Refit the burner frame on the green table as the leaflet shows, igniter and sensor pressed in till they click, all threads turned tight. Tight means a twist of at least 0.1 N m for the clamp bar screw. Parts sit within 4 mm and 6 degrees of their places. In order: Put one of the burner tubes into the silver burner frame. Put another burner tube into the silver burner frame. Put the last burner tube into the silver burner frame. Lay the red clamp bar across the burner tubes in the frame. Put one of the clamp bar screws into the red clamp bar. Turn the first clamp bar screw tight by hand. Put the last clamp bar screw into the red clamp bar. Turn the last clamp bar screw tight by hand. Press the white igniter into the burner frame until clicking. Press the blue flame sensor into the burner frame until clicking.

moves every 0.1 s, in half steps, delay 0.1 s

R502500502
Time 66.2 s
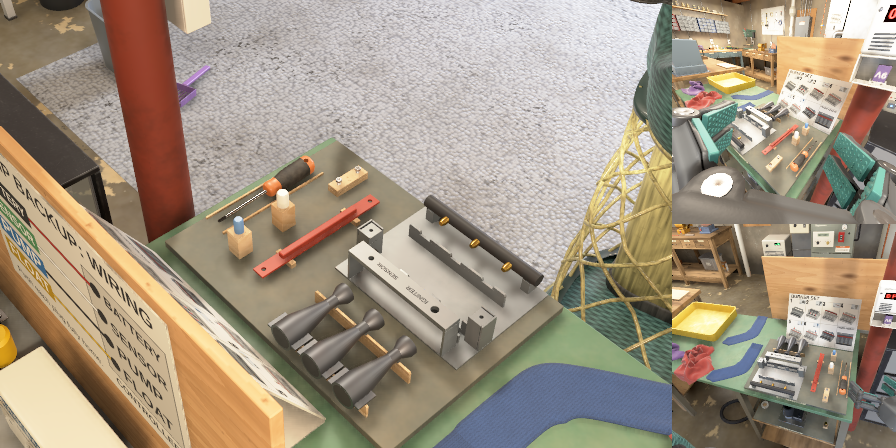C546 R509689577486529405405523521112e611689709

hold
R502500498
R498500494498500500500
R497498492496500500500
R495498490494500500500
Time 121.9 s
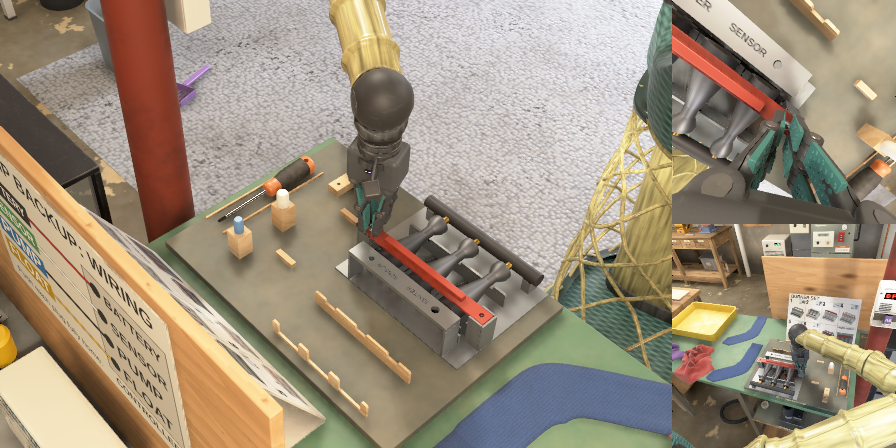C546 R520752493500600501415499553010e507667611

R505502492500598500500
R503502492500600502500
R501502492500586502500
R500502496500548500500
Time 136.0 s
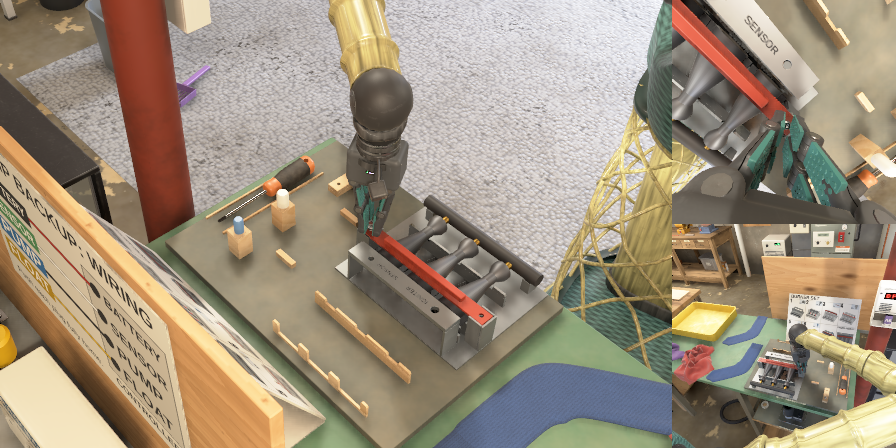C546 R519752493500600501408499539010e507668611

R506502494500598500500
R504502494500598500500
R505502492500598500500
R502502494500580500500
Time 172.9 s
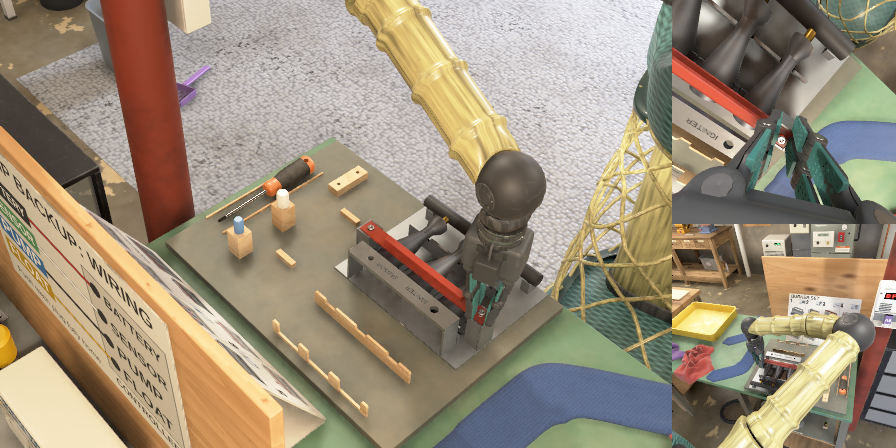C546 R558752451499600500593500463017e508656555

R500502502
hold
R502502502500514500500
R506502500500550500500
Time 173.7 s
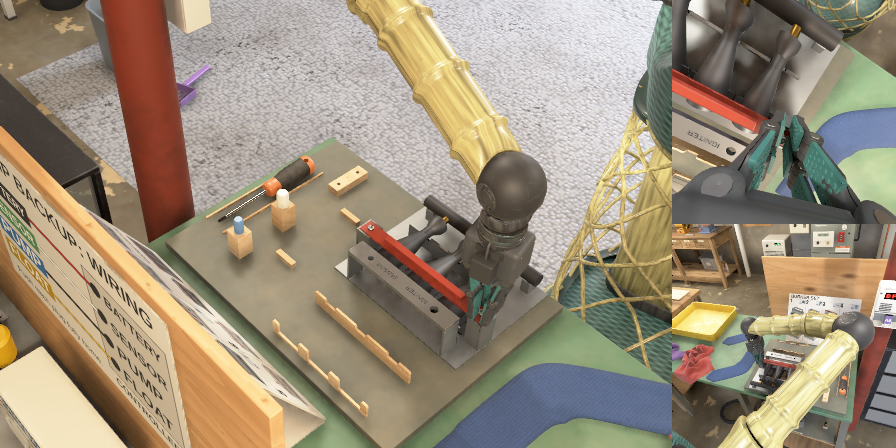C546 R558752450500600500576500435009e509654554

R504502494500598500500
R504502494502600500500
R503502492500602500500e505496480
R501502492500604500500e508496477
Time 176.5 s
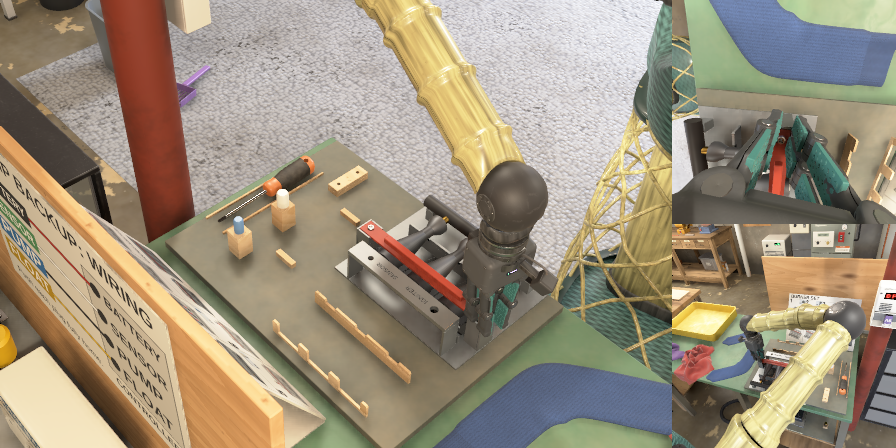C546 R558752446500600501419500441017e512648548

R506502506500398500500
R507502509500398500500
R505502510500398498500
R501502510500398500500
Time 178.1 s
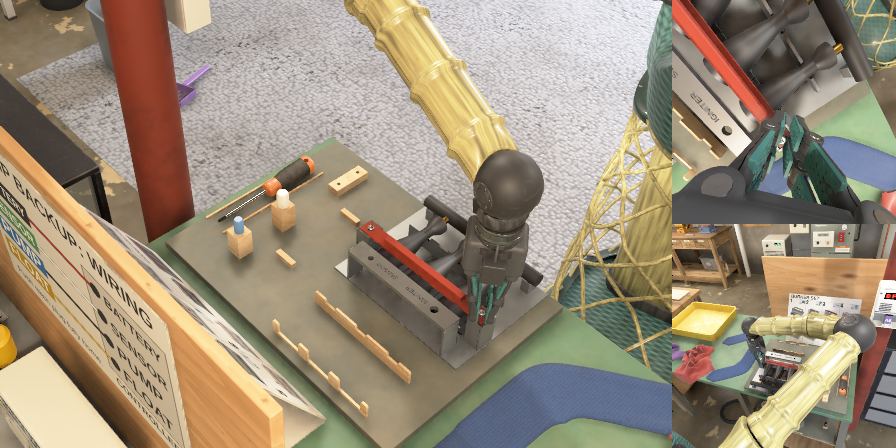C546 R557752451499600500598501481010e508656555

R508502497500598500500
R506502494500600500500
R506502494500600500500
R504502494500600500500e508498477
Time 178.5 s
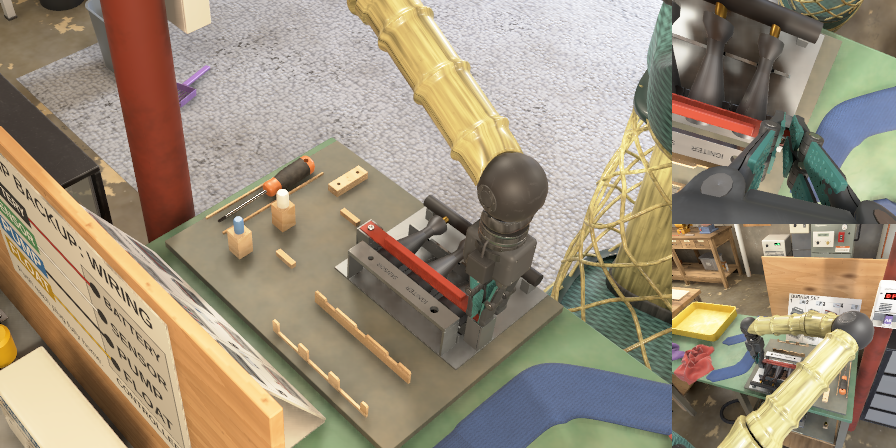C546 R559752450500600500563500422010e509653553

R503502492502600502500
R501502492502602502500
R499502492500602500500
R496502494500604500500e505498482
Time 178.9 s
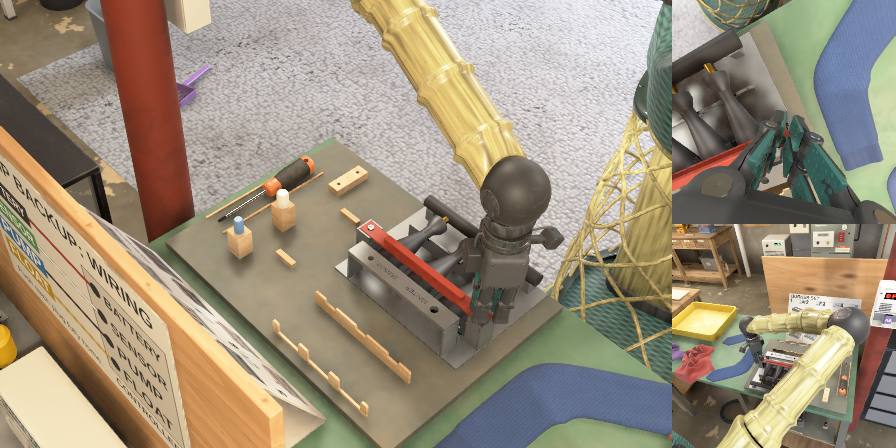C546 R559752448500600501491501400010e511651550

R496502494500604502500
R494502496500604502500
R494502496502604500500
R492502497500602500500
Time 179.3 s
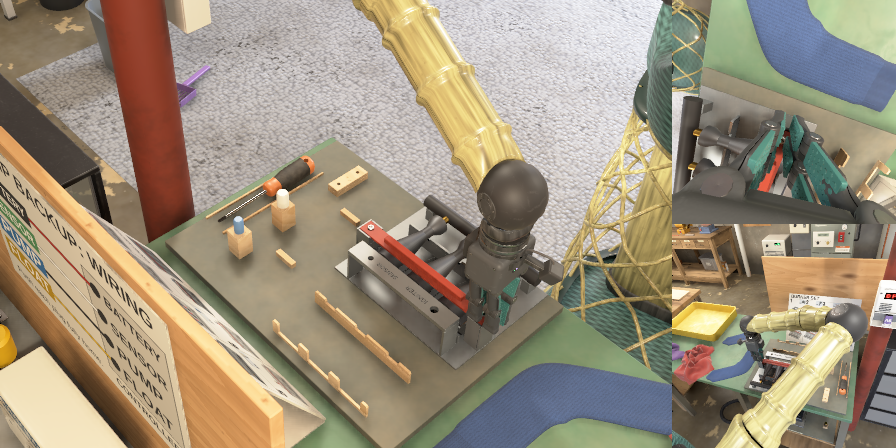C546 R558752447500600500423500437010e512648549

R492502499500602500500e505494490
R492502501500604500500e505496490
R492502503500604500500e507492488
R494502504502588500500e505492490
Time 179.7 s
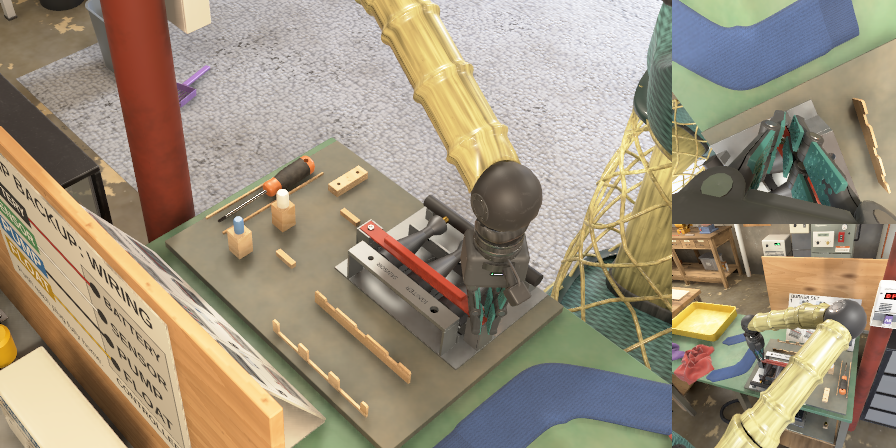C546 R556752446501600500400501510010e513645549

R498502504502548500500
hold
hold
R502502502500498500510
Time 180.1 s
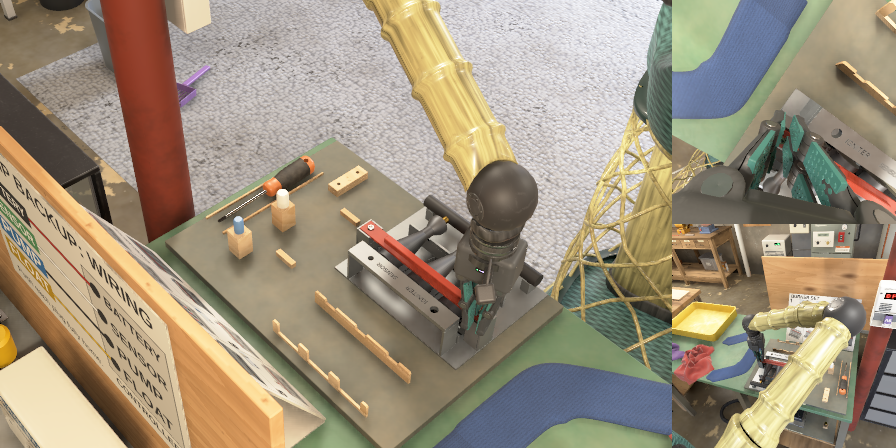C546 R555752446501600500413501549010e514643548

R502502502500488500507
R504502500500452500500
R508502501500414500500
R510502501500400500500
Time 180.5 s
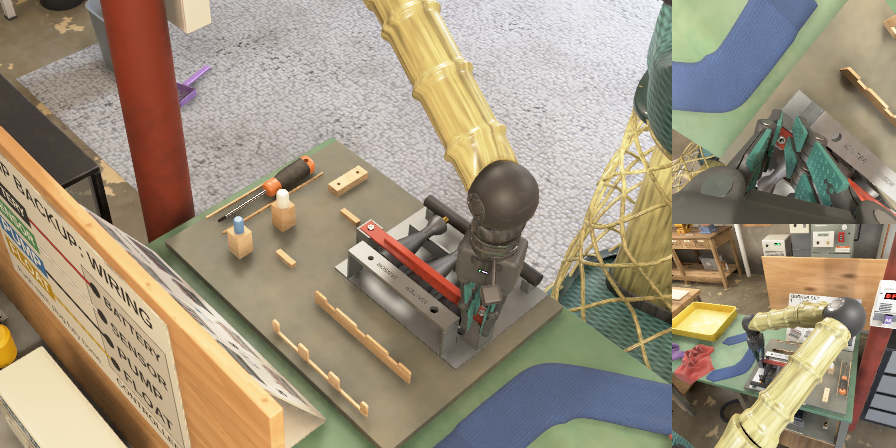C546 R556752446501600500406501534017e514644548

R510502501500398500500
R510502503500398498500
R510502505500398498500
R510502507500398500500e492528495
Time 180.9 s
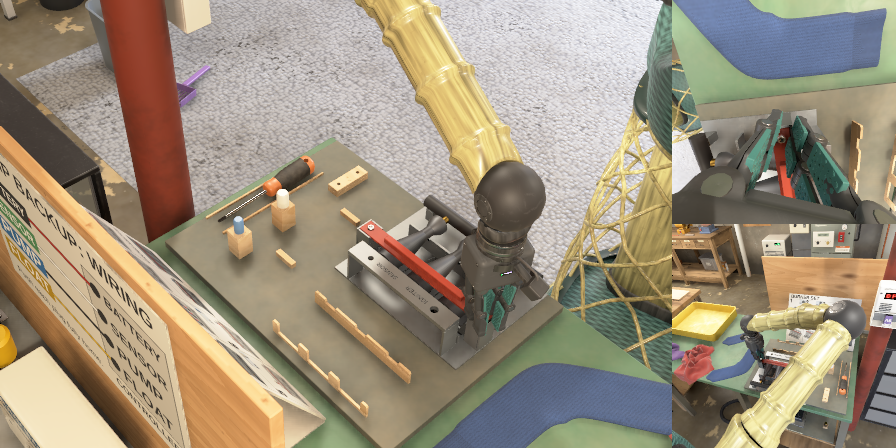C546 R557752446500600501409501458017e513647548

R510502507500398500500
R507502509500398498500
R503502508500398498500
R503502510500398500500
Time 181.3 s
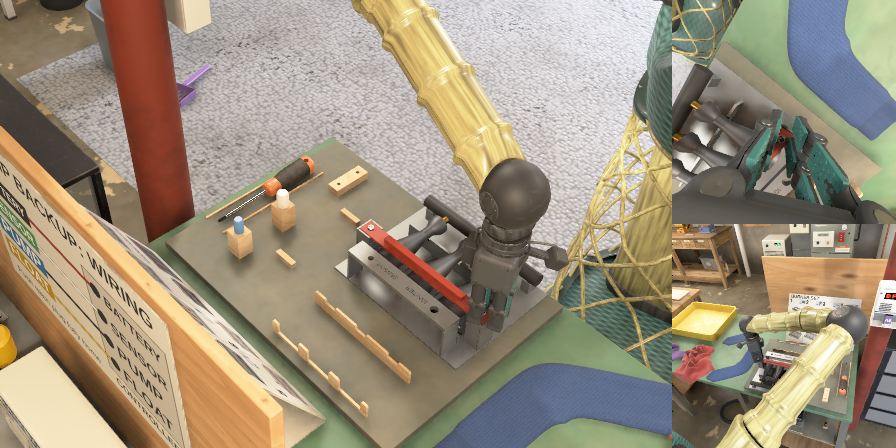C546 R559752448500600501466501406017e511650550

R503504510500398500500
R501504510500398500500
R497502508500398500500e494520502
R495502508500400498500e494524502
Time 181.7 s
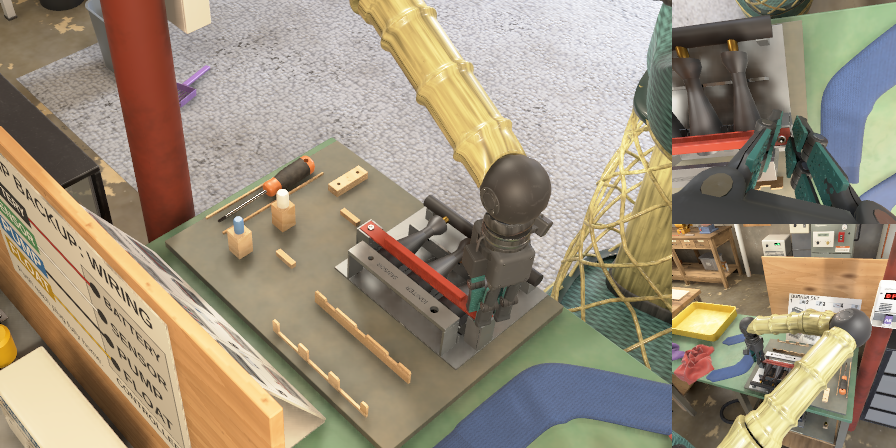C546 R559752449499600500542501409017e510652552

R495502508500402498500e494522504
R495502508500402500500
R496502504500416500483
R498502502500454500500
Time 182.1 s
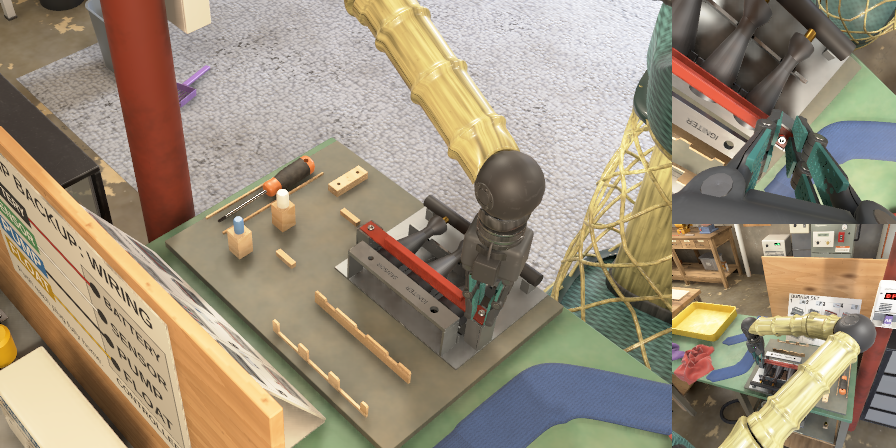C546 R557752451500600500593500464017e508656555

R500502502500486502500
hold
R502502500500512500500
R504502500500550500500
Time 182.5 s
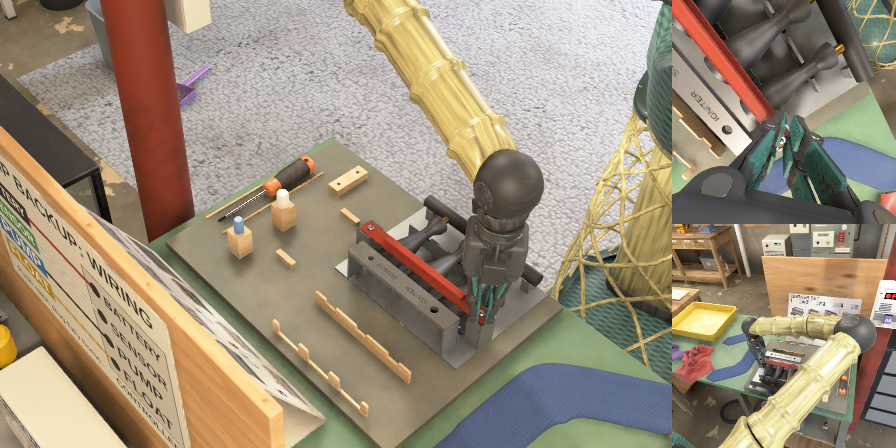C546 R557752451499600500599501484010e508656555

R508502499500586500500
R508502497500598500500e506498478
R506502494500600500500e506498478
R506502494500600500500
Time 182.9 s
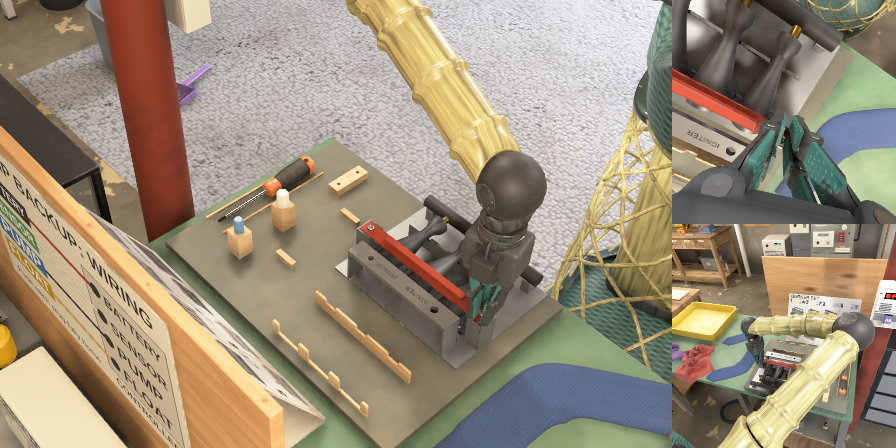C546 R558752450500600500577500436010e509655554

R504502494500600502500
R503502492500600500500
R501502492500602500500e506498478
R499502492500604502500e506498478
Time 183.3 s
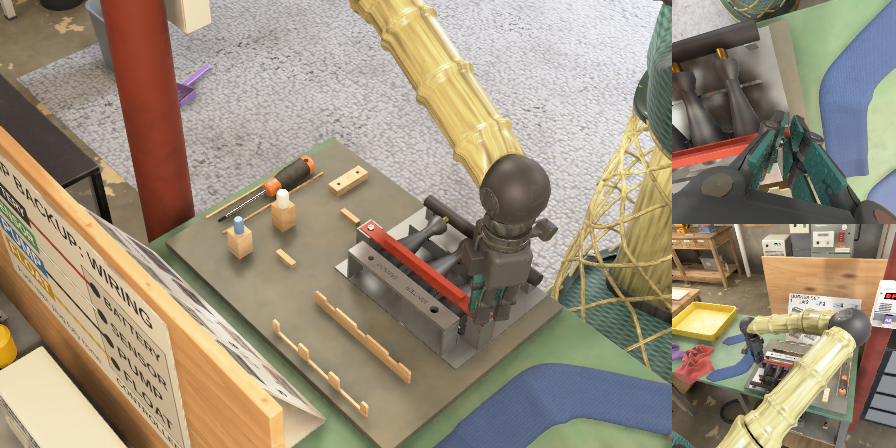C546 R559752449500600500511500401010e510652551

R498502494502604500500
R496502494502604500500
R494502496502604502500
R494502496500604502500
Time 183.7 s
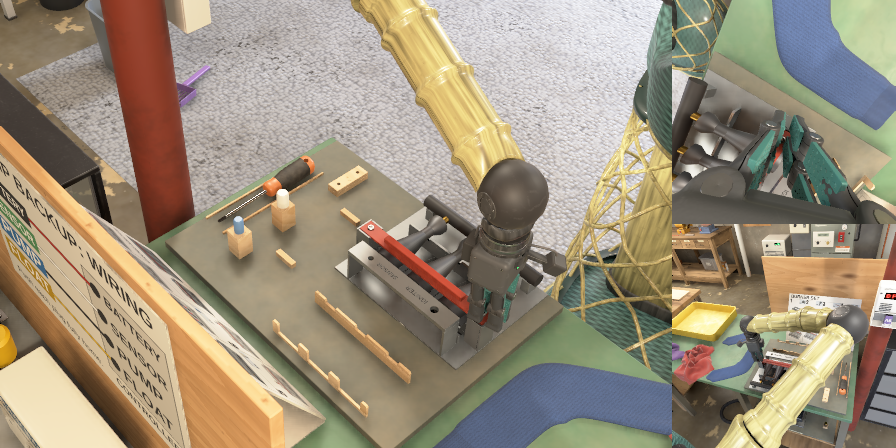C546 R559752447501600500437501422010e511649549

R492502497500604502500
R492502499500604500500e505496488
R492502501500602500500e505496492
R492502503500602500500e507492490
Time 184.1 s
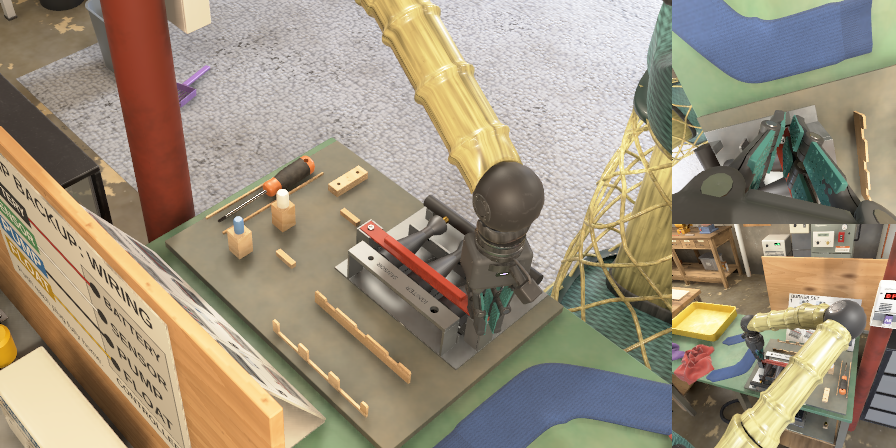C546 R557752446501600500400501491010e513646548

R494502504500588500500e505494490
R498502504500548500500
R500502502
hold
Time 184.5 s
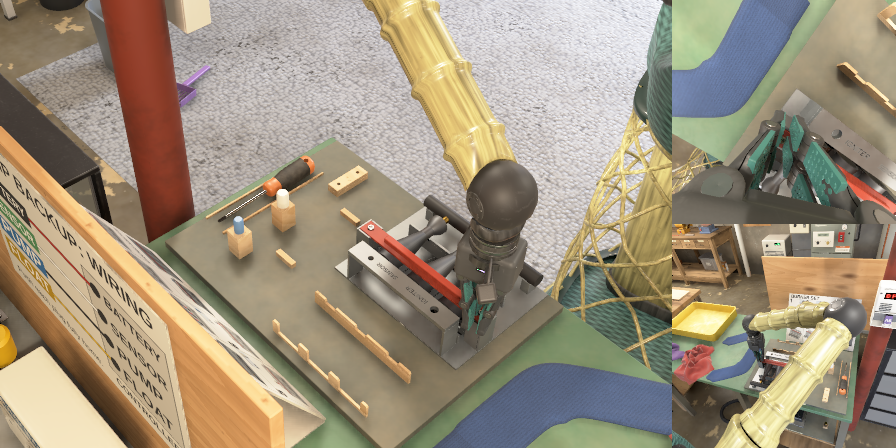C546 R555752446501600500412501548010e514643549

hold
hold
R502502502500496500510
R502502502500488500507
R504502500500452500500
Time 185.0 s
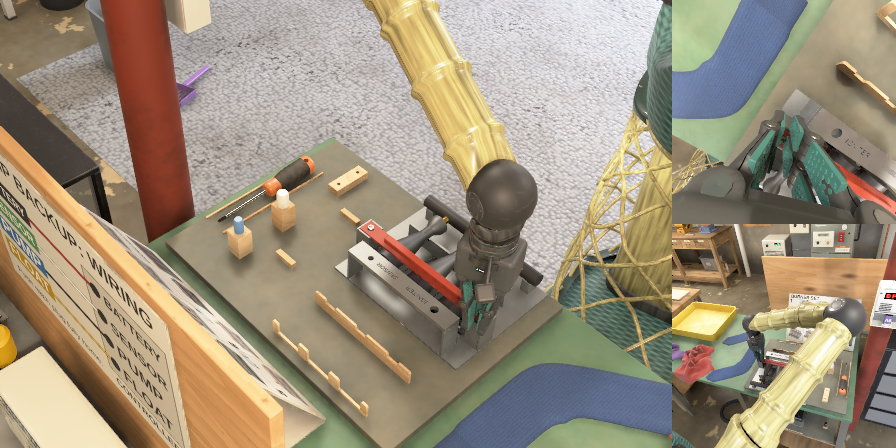C546 R555752446501600500412501548011e514643549

R508502499500416500500
R510504499500400500500
R510504501500396500500
R510502503500398500500
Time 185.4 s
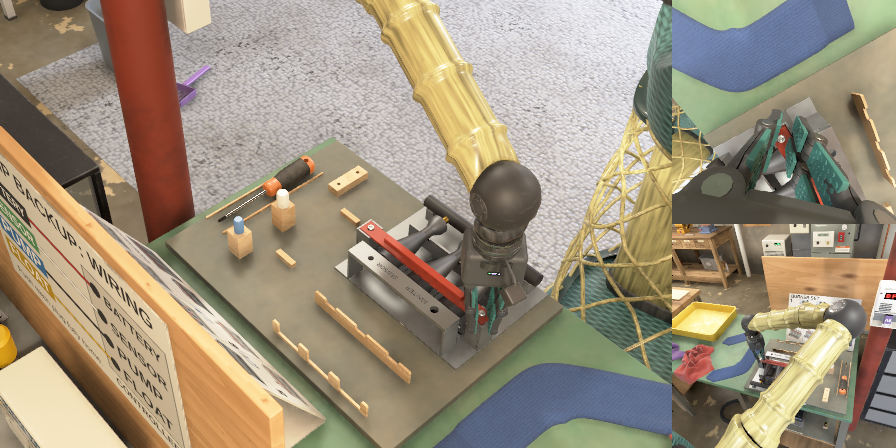C546 R557752446501600500400501496017e513645548

R510502505500398500500
R510502507500398498500e492528497
R510502507500398498500
R507502509498398498500
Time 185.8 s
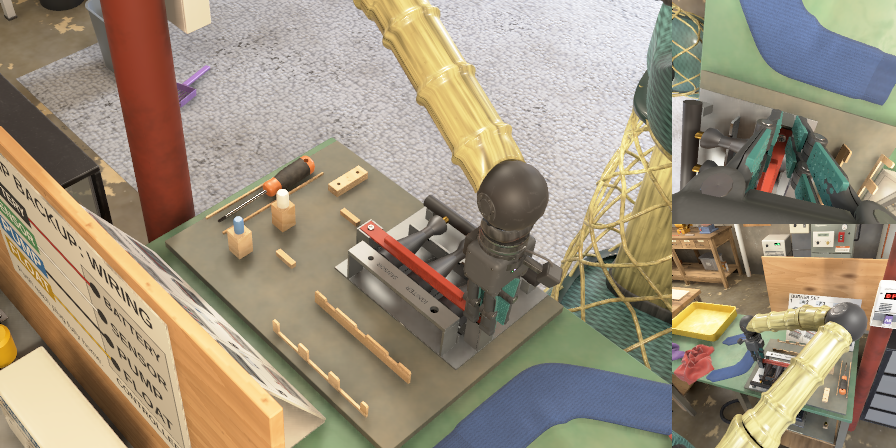C546 R558752447500600501432501426017e512649549

R505502508500398500500
R503502510500398500500
R501502510500398498500
R499502510500398498500
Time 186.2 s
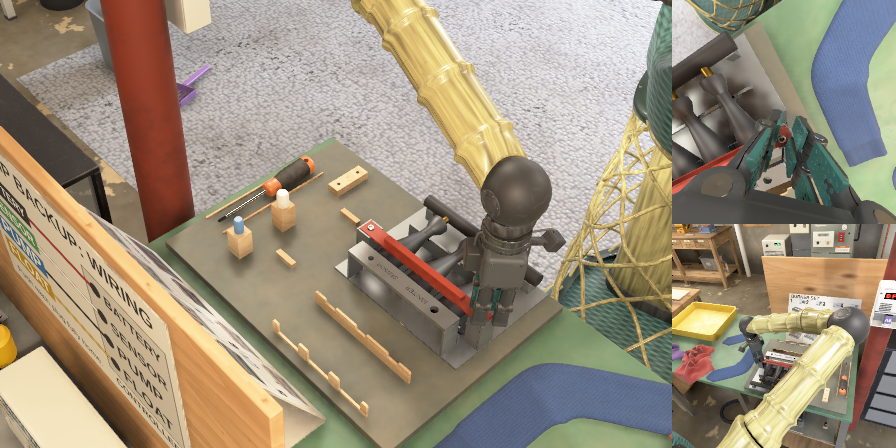C546 R559752449499600500505501400017e510651551

R497502508500400500500e494522500
R497502508500402500500e494520502
R495502508500402500500e496516500
R496502506500402500500e496518498
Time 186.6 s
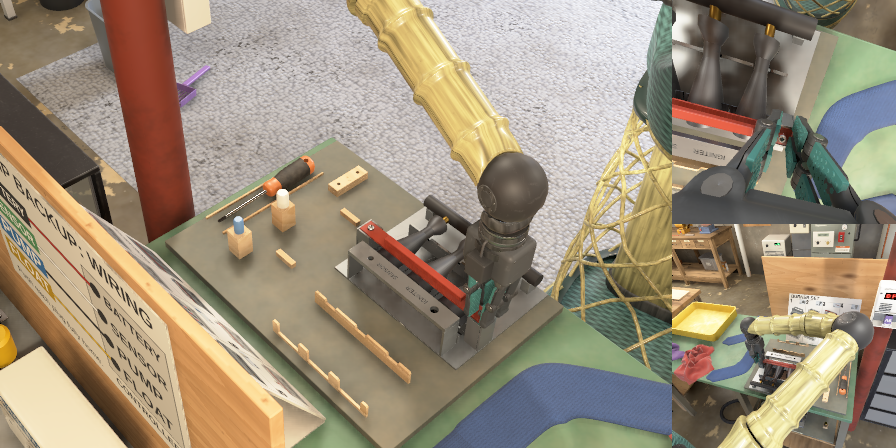C546 R558752450500600500573500432017e509655554

R496502504500414500483
R498502504500452500500
hold
hold
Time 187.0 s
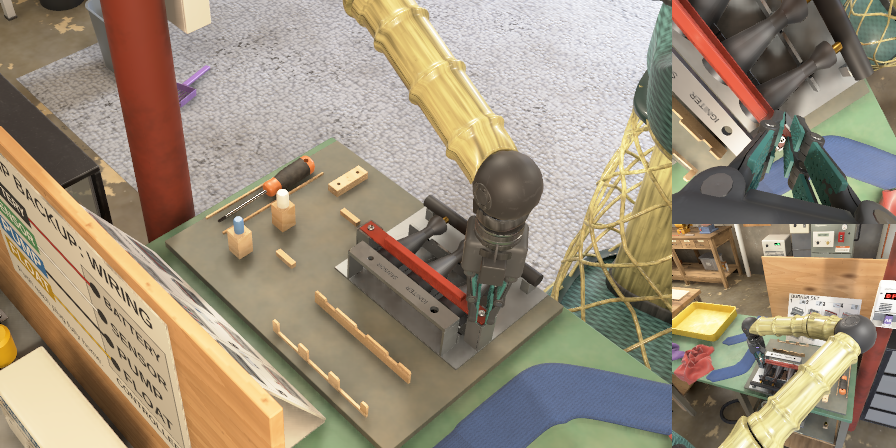C546 R557752451500600500599500484010e508657555

R502502502500512500500
R506502500500550500500
R508502499500586502500
R508502497500598500500
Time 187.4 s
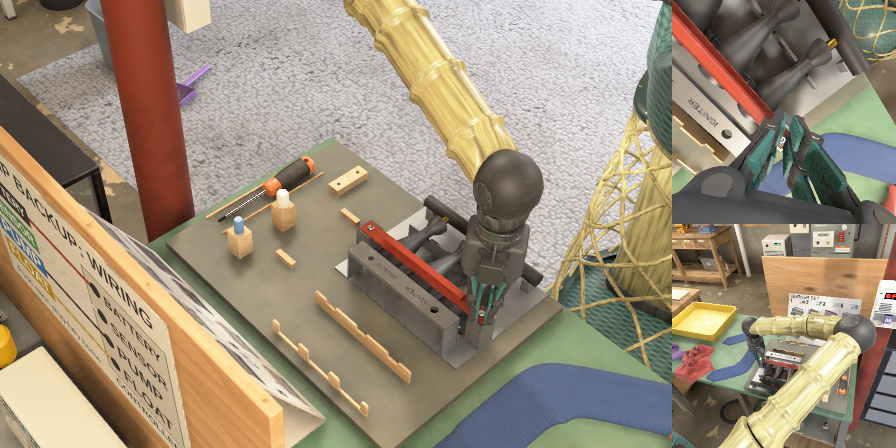C546 R557752451500600500595500468010e508656555

R508502497500600500500e506498478
R506502494502600500500e506498476
R504502494500600500500
R502502494500600500500
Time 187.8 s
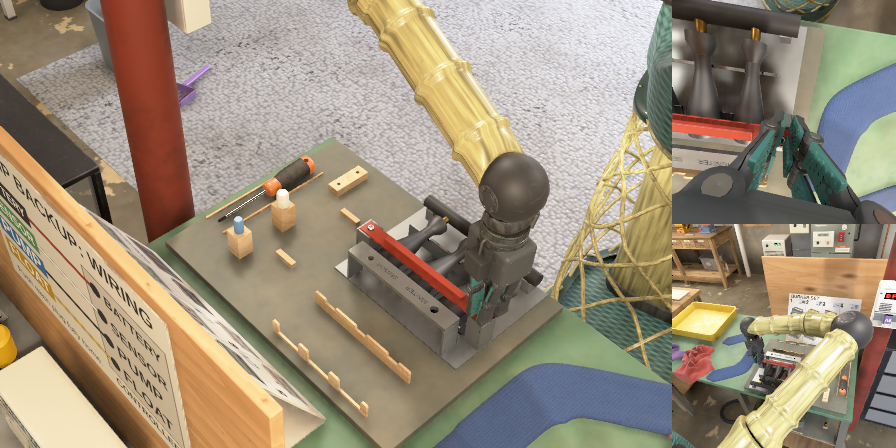C546 R559752450500600500547500412010e509654553

R501502492500600500500
R501502492500602502500e505496480
R498502494500604502500
R496502494500604500500
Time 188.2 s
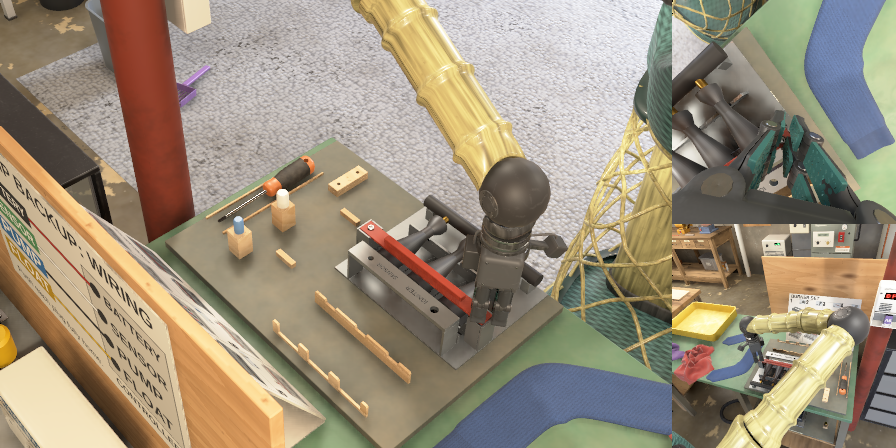C546 R559752448500600500472500404010e511651550

R494502496500602500500
R494502496500602502500
R492502497500604502500
R492502499500602502500e505494488
